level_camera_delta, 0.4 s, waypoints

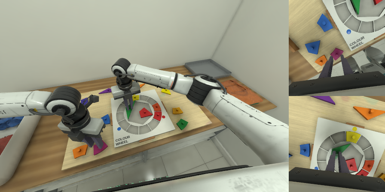R -87 465 330, 0 100 0, 93 0 36, 12. L -210 451 123, -2 99 -13, 99 0 -13, 32. Base. Camera 521, 0 74 67, 100 0 0

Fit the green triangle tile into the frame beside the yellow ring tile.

R500502500500500500488 L499508501 B500500500
